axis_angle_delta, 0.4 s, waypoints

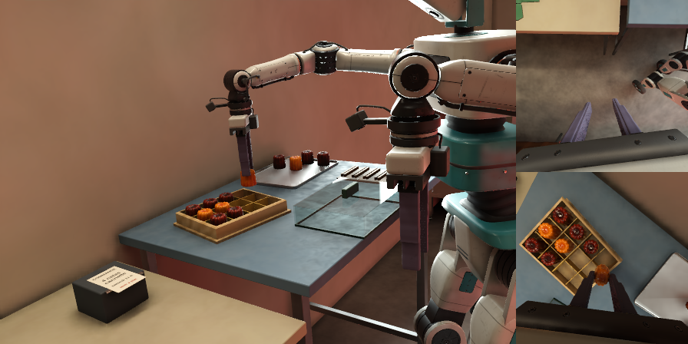R 593 -251 114, 0 0 -100, -23 -97 0, 36. L 363 490 169, 0 0 -100, -51 -86 0, 50. Base. Camera 597 1148 508, -2 -96 -28, -99 5 -10

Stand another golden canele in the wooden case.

right position: 3.5 7.1 -0.3; rotation: 0.02 -0.04 1.00 6.1; gripper: 3.5
left position: 0.0 0.0 0.0; rotation: -0.88 -0.48 0.04 0.1
base: 0.0 0.0 0.0
